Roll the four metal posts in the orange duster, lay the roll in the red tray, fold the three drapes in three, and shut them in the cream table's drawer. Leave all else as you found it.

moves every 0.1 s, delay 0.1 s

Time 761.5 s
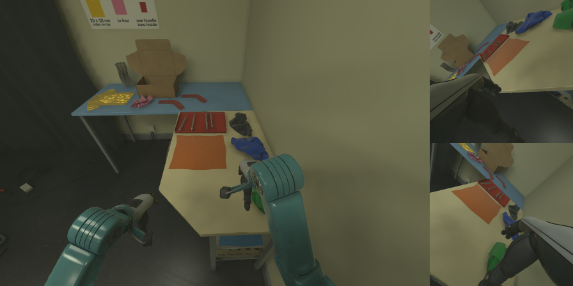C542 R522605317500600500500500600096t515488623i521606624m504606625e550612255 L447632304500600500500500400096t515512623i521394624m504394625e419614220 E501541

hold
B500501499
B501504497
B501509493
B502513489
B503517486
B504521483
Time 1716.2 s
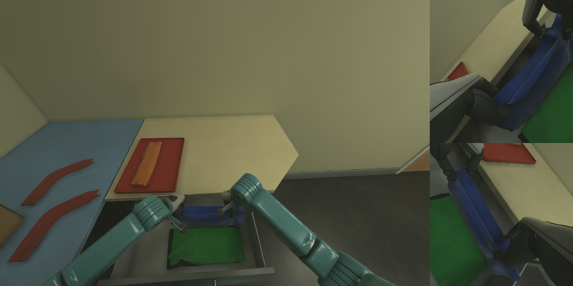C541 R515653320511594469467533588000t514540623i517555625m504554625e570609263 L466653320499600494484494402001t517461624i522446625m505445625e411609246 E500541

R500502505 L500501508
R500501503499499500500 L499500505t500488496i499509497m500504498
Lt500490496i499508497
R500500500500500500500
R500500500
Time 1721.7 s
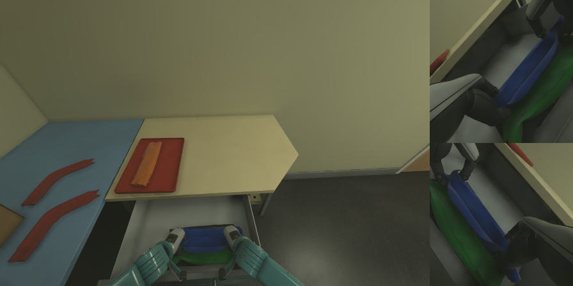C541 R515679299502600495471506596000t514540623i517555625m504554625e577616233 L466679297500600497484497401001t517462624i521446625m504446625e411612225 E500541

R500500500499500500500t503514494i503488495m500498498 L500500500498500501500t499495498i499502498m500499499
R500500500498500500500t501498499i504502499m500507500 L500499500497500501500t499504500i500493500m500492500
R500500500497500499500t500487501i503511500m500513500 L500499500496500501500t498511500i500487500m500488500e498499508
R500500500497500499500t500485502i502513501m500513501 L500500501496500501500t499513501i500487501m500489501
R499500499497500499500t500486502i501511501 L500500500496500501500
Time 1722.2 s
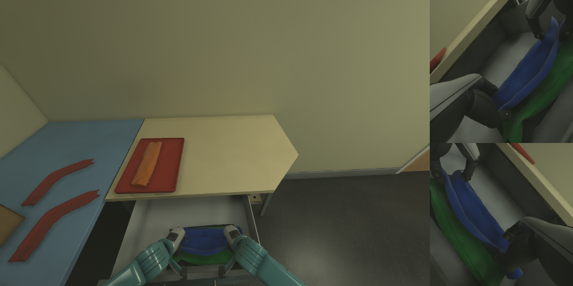C541 R515679299503600491471509595017t515532624i521563625m504564625e576616234 L466679297498600491484491402019t515470624i521436625m504435625e411612228 E500541

R499500499497500499500t500494501m500503501 L501500500496500500500i500497500
R499500499496500499500t500499500i500501500 L501500499496500501500t500501500
R499500498495500499500 L501500498495500501500
R500500496495500499500i500499500 L501500496494500501500
R499501495495500499500 L501501495494500501500
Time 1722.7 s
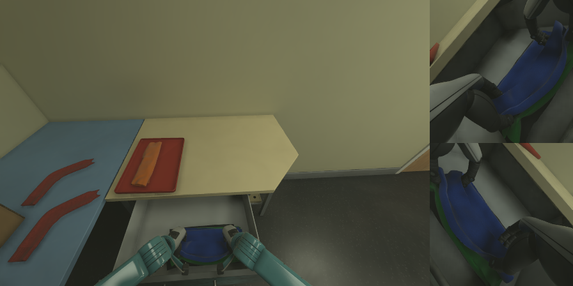C541 R515679298505599484472517594026t515526624i521568626m504568626e575616236 L466679296497598483484482403026t515474624i521433625m504432625e412612230 E500541

R499501495494500498500 L501501494494500501500
R498501494494500498500 L501501494494500501500
R498501494494500498500 L501501495495500501500
R499501494495500499500 L501501494495500501500
R499500494496500499500 L501500494495500501500
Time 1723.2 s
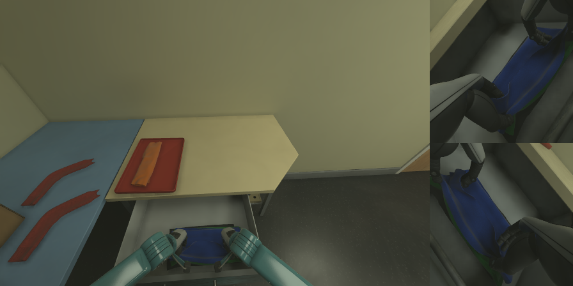C541 R514680294508596474472527592026t515526624i521567625m504567626e573616238 L467679292495596473484472405026t515474624i521433625m504432625e413612232 E500541

R499500494496500499500 L502499494496500501500
R499500494495500499500 L501499494496500501500
R499500494496500498500 L501500494495500500500
R499500494496500498500e499500505 L501500495495500500500
R499500494496500499500 L501500494496500501500
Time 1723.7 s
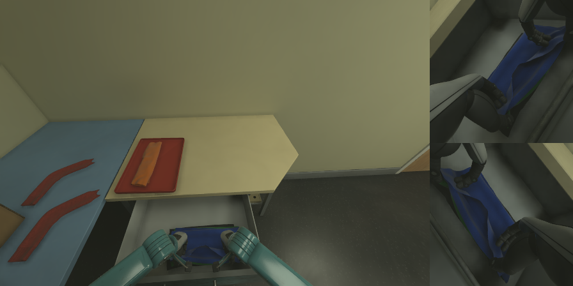C541 R513679291510594467473535590026t515526624i521567625m504567626e572616239 L467679289494593465484464408026t515474624i521433625m504432625e414613233 E500541

R500499495496500499500 L500500494496500501500
R499495495497500500500 L500496495
R500491497 L499492497
R502487499501500500500 L499487499501500500500
R502483500503500500500 L498482500503500500500
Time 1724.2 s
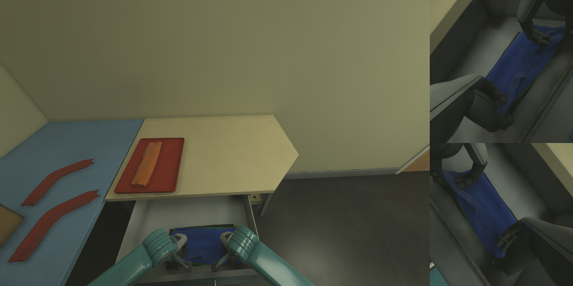C541 R514676289511592463473538589026t515526624i521567625m504567626e572616239 L467676287494592462485462409026t515474624i521433625m504432625e413612233 E500541

R502480501504500501500 L498480501504500500500
R503479501504500501500 L498479501504500499500
R503480503504500501500 L498479503504500499500
R502480505505500501500 L498480505505500499500
R503480509507500502500 L497480509507500499500
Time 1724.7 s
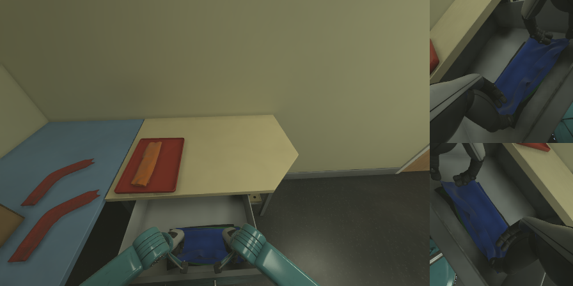C541 R515665290509595471473530591026t515526624i521567625m504567626e576616238 L466665288495595470484470406026t515474624i521433625m504432625e409611231 E500541

R503480512508500502500 L497480513508500499500
R503480515508500502500 L497480515508500499500e492496505
R503479517508500503500 L497480516509500498500
R503479517509500503500 L497480516509500498500
R502480516509500502500 L498480516509500498500
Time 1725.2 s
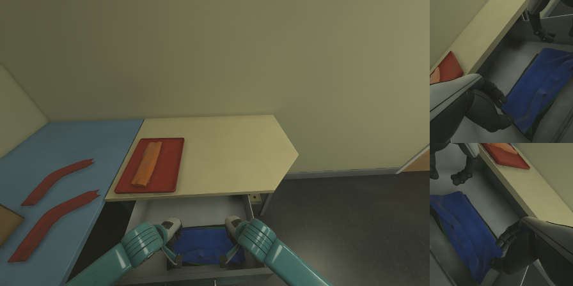C541 R516654299504599486472514595026t515526624i521567625m504567626e579615239 L464654296498599485484485402026t515474624i521433625m504432625e405609232 E500541

R503480516509500502500 L497479517509500499500
R503481516508500502500 L497480516509500499500
R502484513507500502500 L498485513507500499500
R501489509505500502500 L499489509505500499500
R501494504 L499494505
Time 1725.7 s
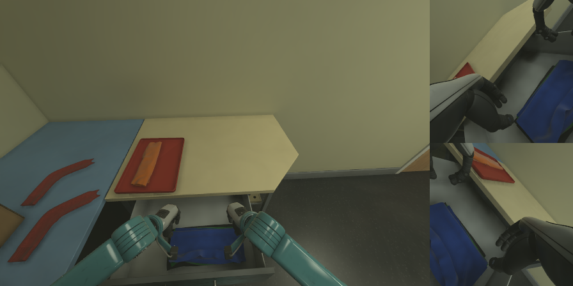C541 R517645306500600500471500596026t515526624i521567625m504567626e581614241 L463645304500600499484499401026t515474624i521433625m504432625e404608234 E500541

hold
R500500500
hold
R500500500 L501501500
R502499500501500500500 L503503499499500500500
R505498500 L507506499498501500500
R509496500501500500500 L511511499496502501500
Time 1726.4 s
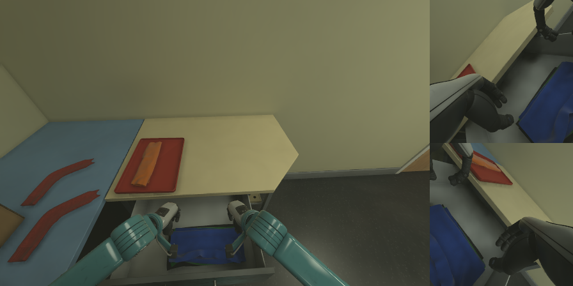C541 R518644307500600501471499596026t515526624i521567625m504567626e583614240 L464645304500600499483499401026t515474624i521433625m504432625e405608235 E500541

R512494500502500501500 L515516499494502501500
R513493499502501501500 L517518499493503501500
R514493499502501500500 L517518499493503502500
R513494500502500500500e515494497 L517518499493503502500
R513494500503500501500e516494497 L517518499493503501500
